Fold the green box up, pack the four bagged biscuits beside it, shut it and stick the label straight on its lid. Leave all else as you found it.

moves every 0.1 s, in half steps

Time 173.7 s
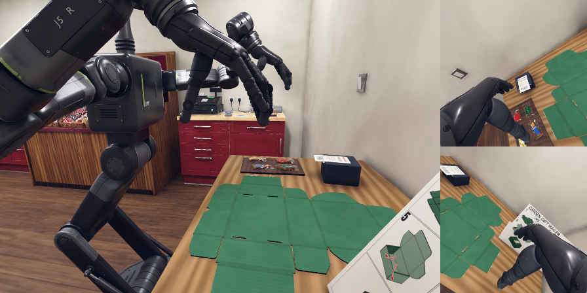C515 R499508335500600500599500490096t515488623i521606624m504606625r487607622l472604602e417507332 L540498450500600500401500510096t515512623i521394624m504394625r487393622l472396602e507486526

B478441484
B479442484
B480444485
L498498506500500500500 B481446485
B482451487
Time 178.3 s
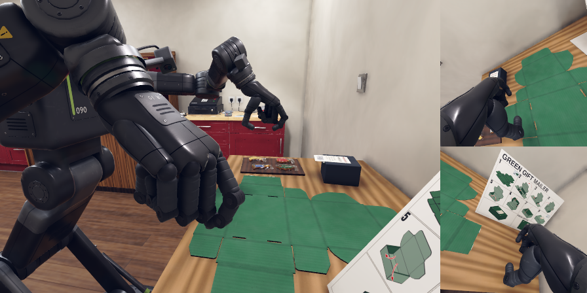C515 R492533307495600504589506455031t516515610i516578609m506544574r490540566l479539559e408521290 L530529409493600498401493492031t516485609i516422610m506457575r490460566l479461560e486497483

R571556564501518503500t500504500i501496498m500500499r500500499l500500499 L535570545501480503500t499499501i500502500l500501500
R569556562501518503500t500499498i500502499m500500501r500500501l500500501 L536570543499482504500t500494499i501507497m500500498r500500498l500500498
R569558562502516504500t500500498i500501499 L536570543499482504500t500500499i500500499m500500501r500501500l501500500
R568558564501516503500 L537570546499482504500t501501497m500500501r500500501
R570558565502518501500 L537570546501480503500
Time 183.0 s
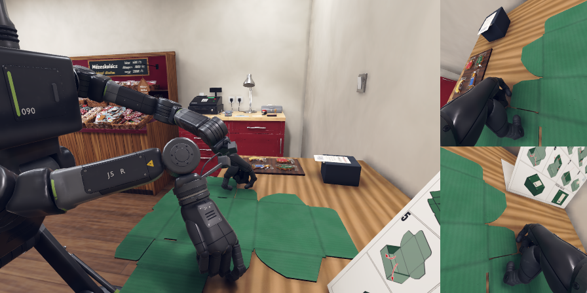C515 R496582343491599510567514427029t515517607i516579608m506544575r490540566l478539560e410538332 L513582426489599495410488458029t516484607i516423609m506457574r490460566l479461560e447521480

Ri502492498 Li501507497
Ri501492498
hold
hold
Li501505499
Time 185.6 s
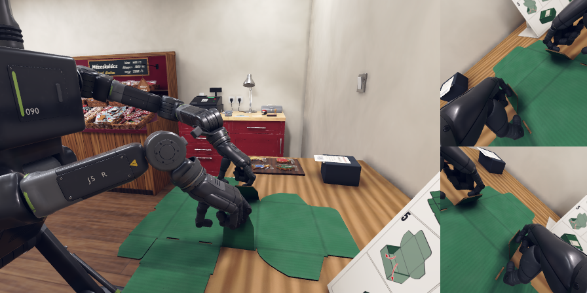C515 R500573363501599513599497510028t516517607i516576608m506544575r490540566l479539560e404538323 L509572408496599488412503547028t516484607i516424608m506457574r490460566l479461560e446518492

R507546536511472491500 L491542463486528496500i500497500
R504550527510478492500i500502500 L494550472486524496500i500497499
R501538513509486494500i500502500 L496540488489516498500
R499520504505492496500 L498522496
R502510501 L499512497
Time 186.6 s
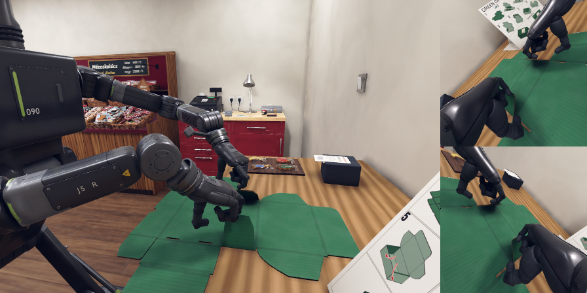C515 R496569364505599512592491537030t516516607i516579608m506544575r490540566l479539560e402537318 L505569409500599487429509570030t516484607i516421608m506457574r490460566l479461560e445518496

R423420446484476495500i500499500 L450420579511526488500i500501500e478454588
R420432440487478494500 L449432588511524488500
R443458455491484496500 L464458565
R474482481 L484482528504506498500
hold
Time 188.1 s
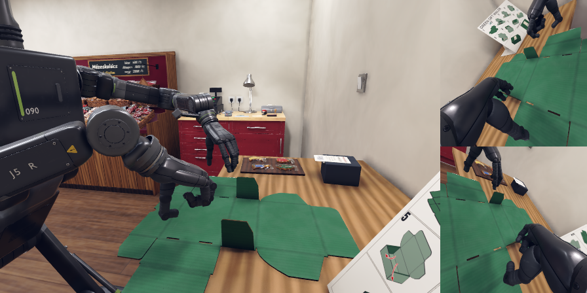C515 R484558354507600505586491550029t516516607i516578608m506544575r490540566l479539560e393532305 L497558423505600492439509579096t516511623i519397625m504399626r487406624l472419610e440510513

Lt500503499m500490499r501482498l498468495
Lr500491498l501488495
Ll500493496
Rt501499502i500501503m500500501 Lt500501500
Rt502494510i500508512m499502515r500499506l501499501 Lr500499500
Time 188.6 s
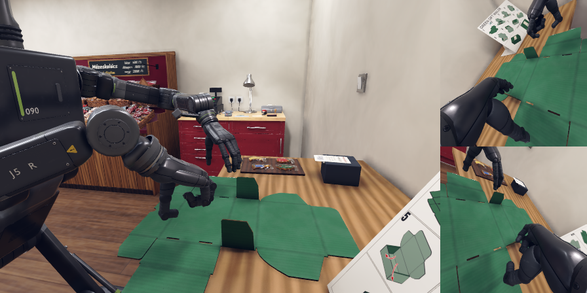C515 R484558354507600505586491550030t516516608i516579610m506544576r490540566l479539560e393532305 L497558423505600492439509579096t515513623i521394624m504394625r487393621l472399604e440510513

Rt503484515i502519516m498516536r499505532l501498518
Rt498477514i503524512m498549547r496535553l498515542
Rt498479506i505514505m499558533r497561547l493550544
Rt499488501m500541513r498557523l491561525
Rt499494499i502502500m500521501r501531504l493548501
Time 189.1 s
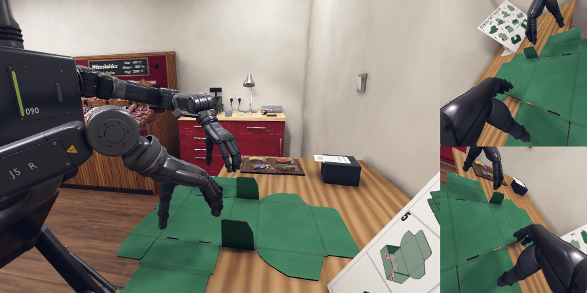C515 R484558354507600505586491550095t516490624i520599626m504600625r487597624l472590609e393532305 L497558423505600492439509579096t515512623i521394624m504394625r487393622l472398604e440510513

Rm500508500r501515498l500521494
Rl501509495
R498498503500498500500t500507501i500499500m500497500r500501498l501496502 L494498501t500497501i500508502m500503501r500503500l500503502
R500504514499490502500t500509502i500492501m500490500r500492499l500496502 L473502497498492496500t500492501i500513501m500509500r500509500l500508504
R501510527498478503500t500508501i500491500m500488500r500489499l500495502 L448508492496482492500t500489501i500516501m500512500r500512500l500510505
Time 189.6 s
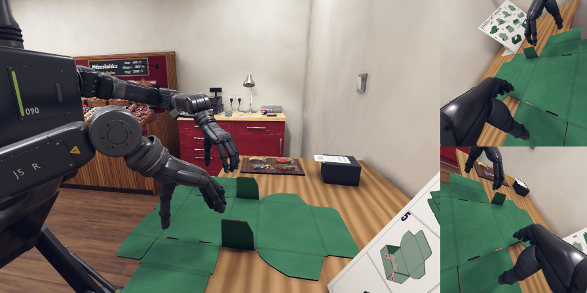C515 R484558355507600505585492552091t515494624i520598627m504601626r488602622l472597606e393532305 L496558423506600492438510578095t515509624i521402625m504397626r487397622l472401605e439510514

R503514535498472503500t500506500m500496500r500495500 L431510488492478490500t500488501i500512500m500511500r500512500l500510504
R502514537498470503500m500497500r500496500 L428510489492476490500t500488500i500505500m500512500r500512500l500504501
R502516537496470502500 L430508490492478490500t500496500i500503500m500501500r500509500l500503501
R503514538496470502500t500505501i500499501m500496500 L433510489492476490500t501481500i500511500m500505500
R503516538498470503500t500501500i501500500m500499500 L431510488492476490500t500498500i500502500m500504500
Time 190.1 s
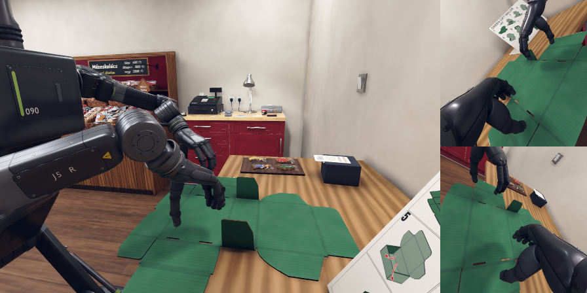C515 R485563365503600503568496573076t515502625i520593626m504593625r488594621l473592608e400532311 L478561419517598488424521561059t516489625i521418625m504411625r487414622l472411609e433518518

R502514537498472503500 L432510486492478490500t500490500i500505500m500505500
R502514537498470503500 L431508488492478490500t499505499i500495500e486544486
R502516537496470502500 L430510487492476490500e487546480
R502516537496470502500 L430510487494476491500
R503514535498470503500 L430510487494478491500t500502500
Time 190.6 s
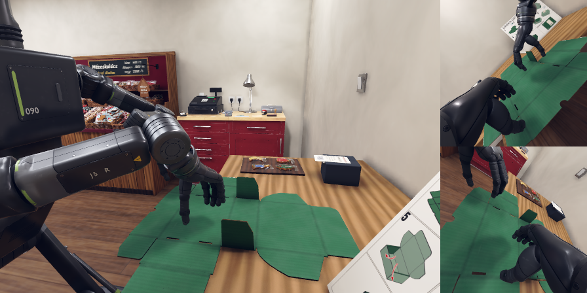C515 R486567374499600500547500588078t515501624i521593625m504593625r488594621l473592608e407531319 L462564416528595486416531544062t515492624i521415625m504414625r487414622l472412609e429530514

R503514535498472503500 L431510488492478490500
R503514535498474503500 L434510487492478490500
R501508524497482501500 L455506492
L481500497499494497500
L498498499
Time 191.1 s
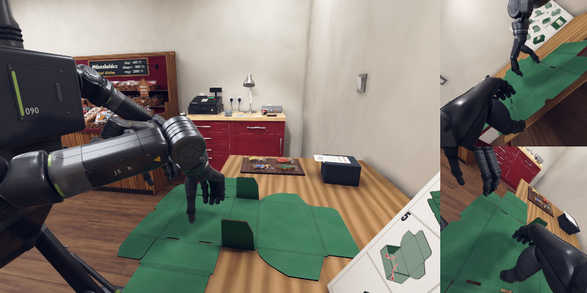C515 R486570379498600499533502594078t515501624i521593625m504593625r488594621l473592608e412530326 L452565414535593486413537532062t515492624i521414625m504414625r487414622l472412609e425541507

hold
hold
hold
R496524499 L504526498499500494500e495504504
R495548497 L511556495498500492500
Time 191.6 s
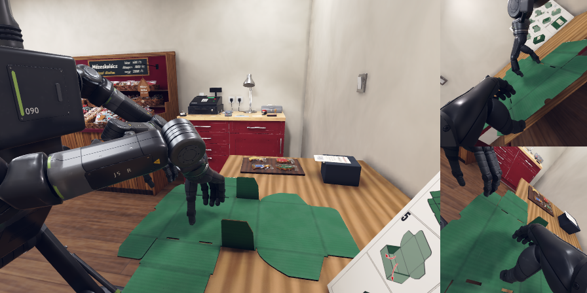C515 R486573379498600498533502594078t515501624i521593625m504593625r488594621l473592608e412531326 L452568414536592486414539532062t515492624i521414625m504414625r487414622l472412609e425541507

R494554498 L512580493497500491500
R498538499 L514578490495500489500
R497532501 L532556488e494510494
R497540498499500502500 L552522487
L551472488501500506500
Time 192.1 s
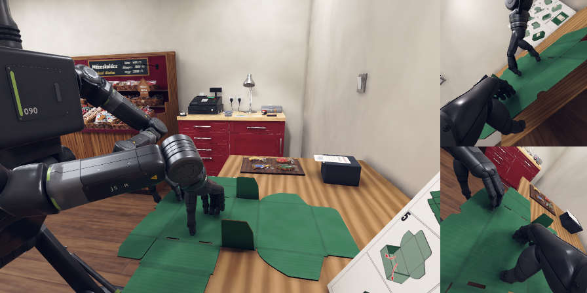C515 R486578380500600501533499594077t515500624i521592625m505590624r488594621l473592608e410534327 L460581411541590484416544531062t515492624i521414625m504414625r487414622l472412609e422545506

R496536495i500501500m499504501 L534436492504500512500
R496534495 L530414491506500513500e545460489
Rm499506502 L540412490506500513500e549454484
L559424486504500512500t500495500e549452480
Rm499507502 L576444483506500513500t500494500
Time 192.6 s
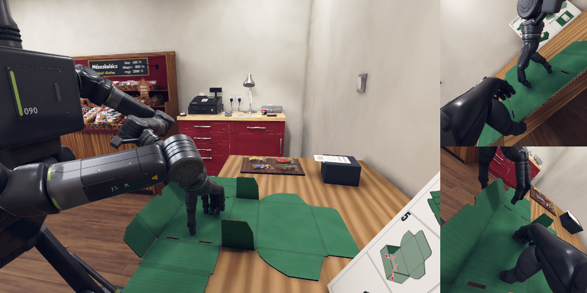C515 R486578379500600501533499594077t515500624i521593625m504590624r488594621l473592608e411534327 L468565409532594487412535532067t515496624i521414625m504414625r487414622l472412609e432536503

Ri499502500 L591470479506500513500t500493500
Rm499508502 L596494478506500513500t500492501
Rt499501501m498509503 L588516479504500512500t500490501
L572530485504500512500e518488473
Ri500501500m499510502 L530540494t501490500e505500489
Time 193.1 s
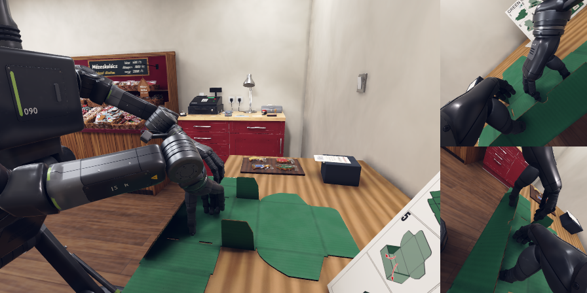C515 R486578380500600501533499594077t515500625i520594625m504590625r488594621l473592608e411534327 L488565405521597491409523534064t515493625i521414625m504414625r487414622l472412609e439530496

Ri501499500m499511502 L489546502502500504500
Rm498512502 L443562513
Rm498512502 L426566518
Rm498513502 L465516510499500497500t501500500
L521450497497500493500t500501500e513478502
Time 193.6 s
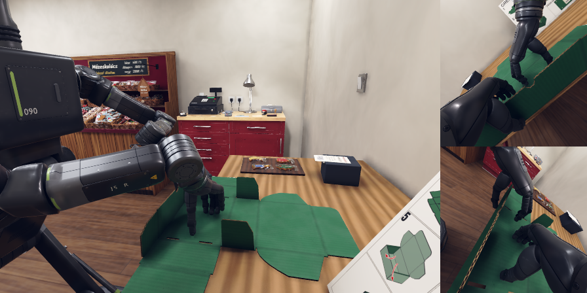C515 R486578379500600501533499594076t515501625i521593625m504591625r488594621l473592608e411534327 L478573407521597492409523534061t516491625i521414625m504414625r487414622l472412609e435536498

Rt500501499m498514502 L540412493497500491500t499500500
Rm499514502 L517416497495500489500t499496500
Rt499500499 L462444506495500489500t499495500
Rt499499500m499514502 L417470517494500487500
L389486544493500481500e461522551
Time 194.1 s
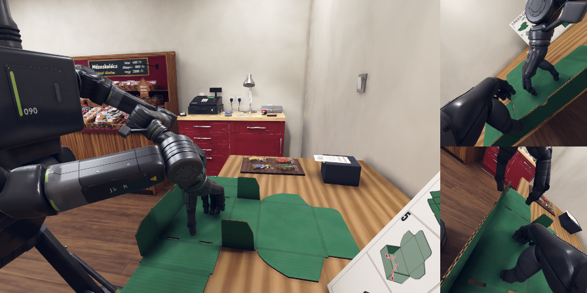C515 R486578379500600502533498594076t516502624i521593625m504592625r488594621l473592608e410534327 L472558408531594488412533533060t515489624i521414625m504414625r487414622l472412609e436532500

Rm499514501 L385496568492500476500t500501500e445520576
Rt498498500 L385522572490504475500t500502500e426528583
Rm499515501 L389548563489504476500t500503500e414536575
Rt498497500 L425568563492496480500
L469576568493486481500
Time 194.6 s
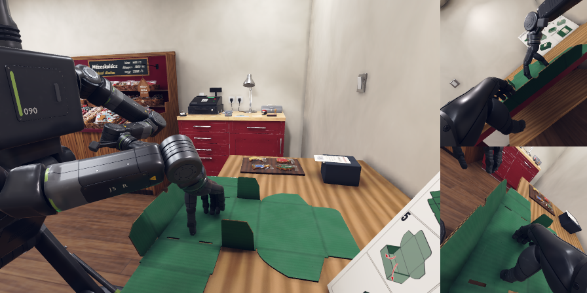C515 R486578379500600501534499594076t515502625i521593625m504592626r488594621l473592608e410534327 L448566424550585481420553529062t515492624i521414625m504414625r487414622l472412609e419539518

L498584575495480482500
Rm500516500 L502580573494480484500e446504538
Rt498496499 L501552549495486489500
hold
Rm500517500 L503504502
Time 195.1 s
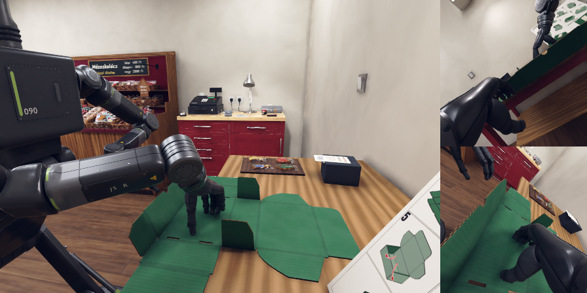C515 R486578379500600501534499594077t515501624i521593625m504592625r488594621l473592608e410534327 L448579436560579484423562518062t515492624i521414625m504414625r487414622l472412609e408540525

hold
Rt498496500 L503500499502500501500
hold
Rm499517501
L522512503499500497500
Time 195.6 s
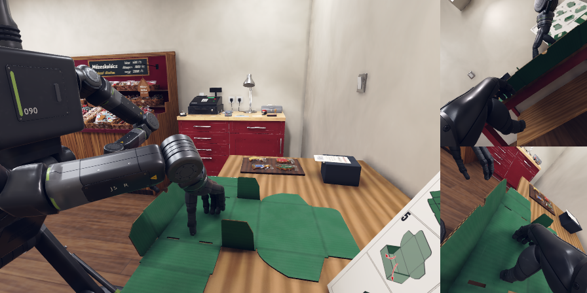C515 R486578379500600501534499594078t515500625i521593625m504594625r488594621l473592608e410534327 L448579436560579485423561518062t515492624i521414625m504414625r487414622l472412609e408540525

Rt498496499 L553534511499500494500
L575530514
L577496508501502503500
L569466500504506515500e536454512
L562458498508514527500e543436519
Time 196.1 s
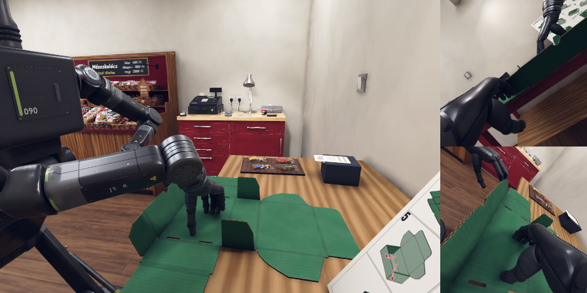C515 R486578379500600501534499594079t515499624i521593625m504594625r488594621l473593608e410534327 L464579438557581484422559521062t515492624i521414625m504415625r487414622l472412609e412535527

Rt499498500 L557462494512520537500
L554468488513528538500
L549470480515532536500
Rm499515501 L548474472516534534500m500499500
L539476459517536533500
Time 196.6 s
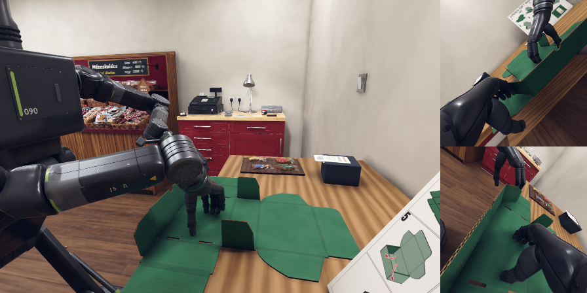C515 R486578379501600501534499594079t515499624i521593625m504594625r488594621l473593608e410534327 L474572434526595486417530547062t515492624i521416626m504415625r487414622l472412609e423519529

Rm499514501 L530484448516538527500
Rt499499500 L513492441514540522500
L494500436511544517500i501498500e551462455
L475508443509548511500
L460518462509550508500
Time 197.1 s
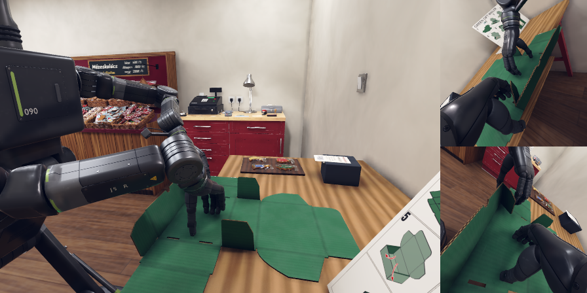C515 R486578379500600501534499594079t515499625i521593625m504594625r488594621l473593608e410534327 L473571420508599490437512577062t515492624i521414625m504414625r487414622l472412609e436509519

Rt500500499 L461520479507538507500
L479514491502520504500
hold
hold
Rt500500501m499513501 L503502502502500501500
hold
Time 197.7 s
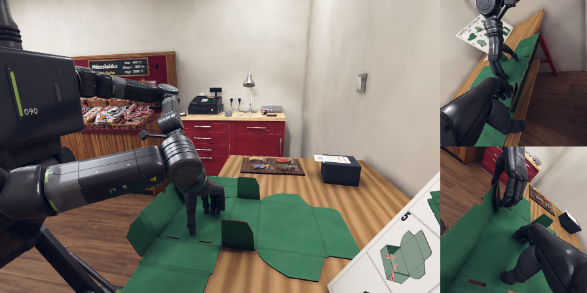C515 R486578379501600502533498594080t515499623i521593625m504595625r488594621l473593608e410534326 L469574419504600491447510584063t515492624i521414625m504414625r487414622l472412609e438507517

Rt500501501 Li500501500
hold
Rm499512501
L504502498i500502500
L507504497
hold
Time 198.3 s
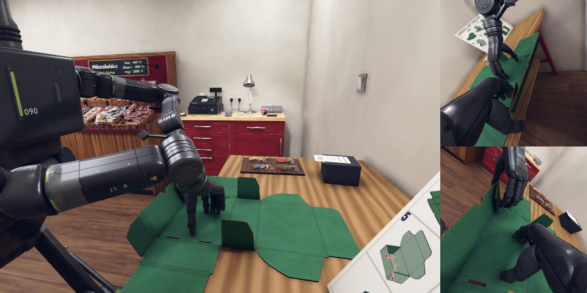C515 R486578379500600501533499594079t515500624i521593625m504594625r488594621l473593608e410534327 L469574419504600492447509585062t515492624i521415625m504414625r487414622l472412609e438507517

hold
Rt499501500
Rm499511501
Li500502500m500501500
R496536499493500503500 L514468504498504499500t500494500i500506500m500506500r500506500l500505500
R493536500491500499500t500502500 L529418507495506497500t500488500i500512500m500512500r500512500l500511500
R493536500490500493500 L549396506494512494500t500488500i500512500m500512500r500512500l500510500
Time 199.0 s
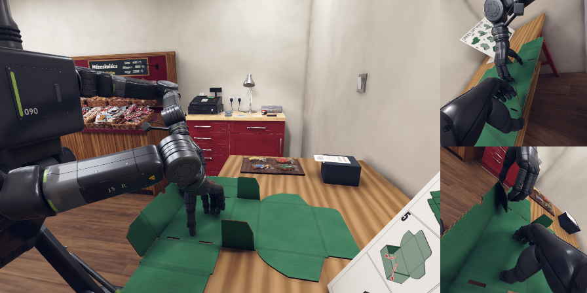C515 R486578379503600500534499594079t515499624i521593625m504594625r488594621l473593608e410535326 L471567419505599490449511585051t515487624i521420625m504420625r487420622l472418610e438503518

R493536500490500493500 L566416498498520492500t500489500i500511500m500511500r500511500l500509499
R494536501490500493500 L583454490504528491500t500497500i500505500m500505500r500505500l500503500
R494536501490500493500m499510501 L596484482508534488500t500497500i500503500m500504500r500504500l500504500
R496538499489500491500t500503501 L603500479510538485500t500501500m500501500l500504500
R496538499489500491500m500504500 L604502477511540483500t501492498i500505499m500503499
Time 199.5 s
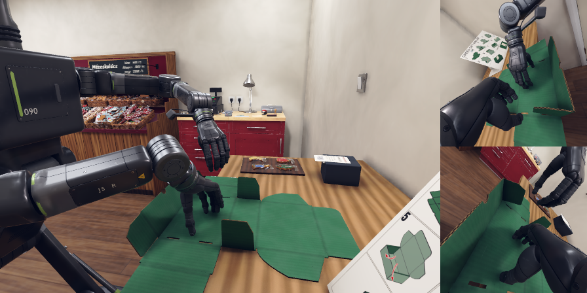C515 R486578380515599496534498594085t515498624i521592625m503604626r488594621l473593608e406537323 L493556417513599492475511596032t515478624i521431625m504431625r487431622l472428609e444495511

R497538498488502492500t501509501i500498501 L600498480513538484500t500497500i500501500m500501500e534518424
R497538498488502492500t501519501i500494501m501495499 L601496481513538484500t500494499i500503499m500502499e533516414
R498538496489502495500t502530499i500488501m501491500 L600496482511538483500t499501501i500498501m500499501e531514406
Rt503534498i499485501m501491500 L599500484510538485500i500498500m500499500
Rt503523499i500488501 L584510486508530488500
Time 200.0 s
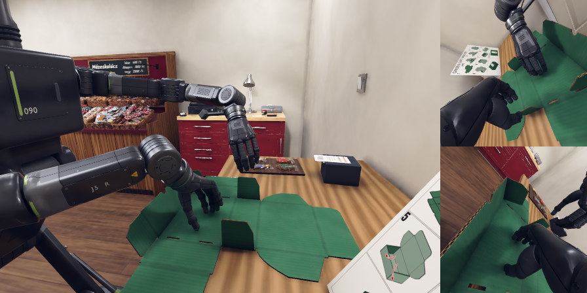C515 R486577381522597494534498594056t513521624i521589625m504595626r488594621l473594608e404538322 L517554412523597495508503600027t515474624i521432625m504432625r487431622l472429609e451500489

Rt503505500i500493501m500494499 L554532490506516492500t500501500
Rt502490501i500498500m500495499 L529550495
Rt501486501i500500501m500497499 L517558499501500498500
Rt501484501i500501500m500501500 L513552499
R498540489t502483501i500503500 L508530498
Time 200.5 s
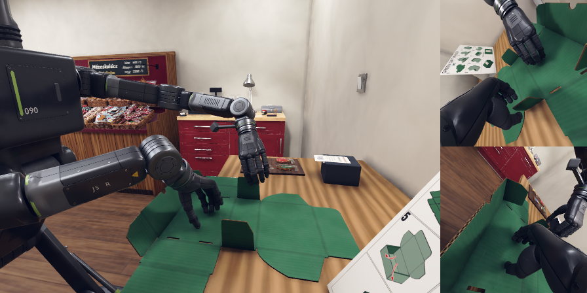C515 R486577381522597494534498594055t513519624i521588625m504591625r488594621l473594608e404538322 L523566411525597495512501599028t515475624i521431625m504431625r487431622l472429609e452506476

Rt502485501 L507510497
Rt502485501i500504500m500501500
Rt502485501
Rm500501500 Lt507496500i500505500m500493500r500493500
Rt503486500i500504500 Lt507484499i500511498m500490501r501488501
Lt506481497i500512497m500487503r501487502
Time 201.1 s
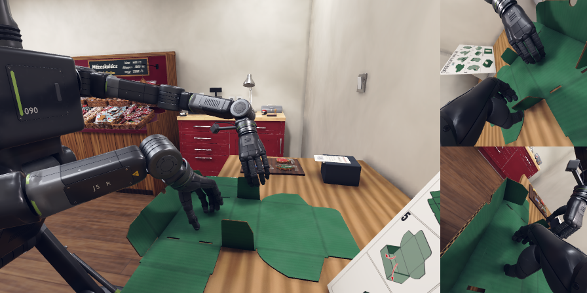C515 R486577381522597494534499594061t512514625i521588625m504592625r488594621l473594608e404538322 L523566411525597496512501599027t518473624i521434625m504428625r487427622l472429609e452507475

Rt503489500 Lt503480495i500512496m500487502r500487501
Ri500504501 Lt502484495i500512495m500487501r500489499
Lt502482493i499512495m500486501r499491499
Lt503478491m500486500r500493499
Lt502476488m500486499
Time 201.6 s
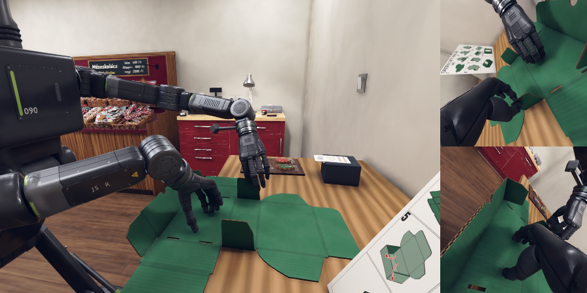C515 R486577381522597494534498594069t512507625i521589626m504592625r488594621l473594608e404538322 L523566411525597496512501599017t522455622i521442623m504404628r488408622l472429609e452507475

Lt502476488m500488498
Lt502476487m500489497
Lt502476487
hold
hold
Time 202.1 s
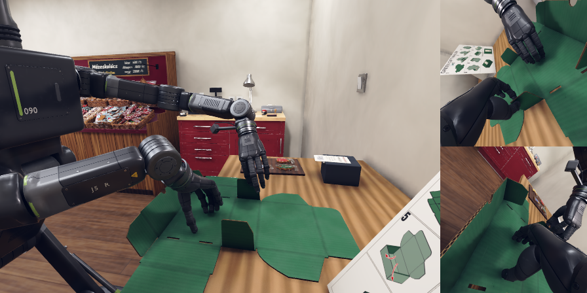C515 R486577380522597494534498594072t513504625i521590626m504592625r488594621l473594608e404538322 L523566411525597496512501599022t521451622i521439624m504390625r488406622l472429609e452507475

Rm500501500
hold
hold
L506500499
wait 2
L492488502504500498500
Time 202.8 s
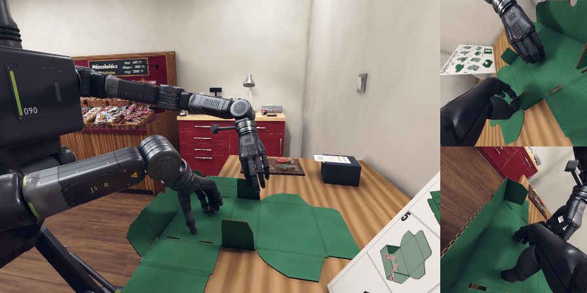C515 R486578380522597494534498594075t513502625i521590626m504593625r488594621l473594608e404538321 L523566411525597496512501599022t521451622i521439624m504389625r488406622l472429609e452507474

L473478504508498498500
L460474507509498497500e500466565
L455478506509498497500
L452486507511498498500
L449492505511498498500
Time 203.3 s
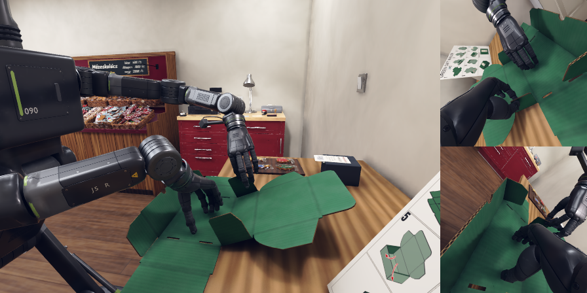C515 R486577380522597495534498594075t513502625i521590626m504593625r488594621l473594608e404538321 L514561413529596504511493599021t521450621i521437624m504389625r488406622l472429609e452501487

L448500506511498498500
L448506506511498498500
L450514507511498498500e496476524
L451520506513498499500
L455528506513498499500
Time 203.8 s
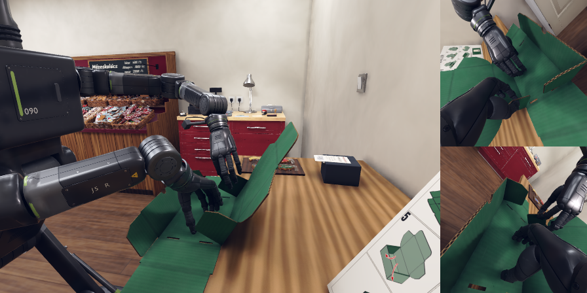C515 R486577380522597495534498594075t513502625i521590626m504593625r488594621l473594608e404538321 L502563415532594513508483598021t521449621i521437625m504389625r488406622l472429609e451495494

L461532505512498501500
L475526505507498500500
L489514502
hold
hold
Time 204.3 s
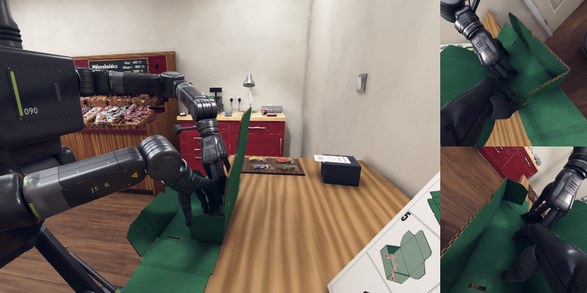C515 R486578380522597494534498594075t513502625i521590626m504593625r488594621l473594608e404538321 L497567416534592518506479598021t521449621i521437625m504389625r488406622l472429609e450494495

L495516504508498503500
L490526508515494503500
L494536506519492503500
L503542502519492503500
L511546502519492503500
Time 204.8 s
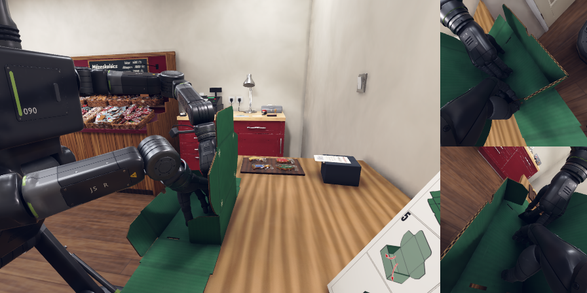C515 R485578380522597494534498594074t512503625i520591626m504593625r488594621l473594608e404538321 L496570416532590529501469595022t522451622i521438623m504389625r488406622l472429609e451494491

R502540494492502504500 L513554506521492504500t502495496
L512548508t502495496
Lt503494496
Lt503487494m500496500
Lt503483493m500497501
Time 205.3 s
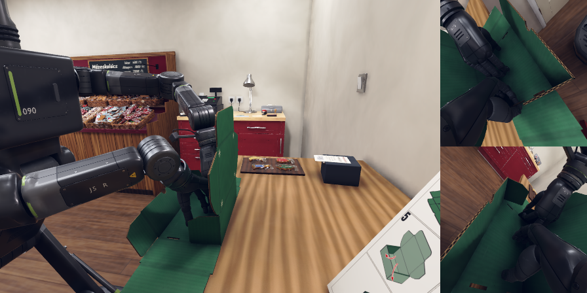C515 R485578380523597494534498594074t512503625i520591626m504593625r488594621l473594608e404538322 L496573416531589533500465594025t522459623i521446621m504391624r488406622l472429609e452495486

hold
R502538494i501502500
R503528495t503498500i501503500r500501500
R506512494t503496500i501504500m500502500r500502500l500503499
R508484496t502495500i501505500m500503500r500503500l500504498
R508452498t501496500
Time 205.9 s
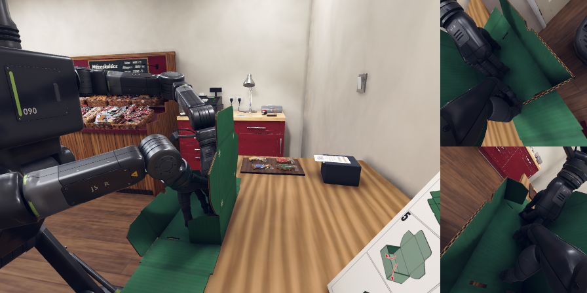C515 R486577379521598493534500594080t515499625i521594626m504595625r488596621l473596607e404537322 L496573415531589533500466594025t523458623i521446621m504391625r488406622l472429609e452496487

R509408501i500503500
R504384501i500501500e525448483
R483406496509514501500l500499501
R457448493519532503500
R434484487527544503500l499500500
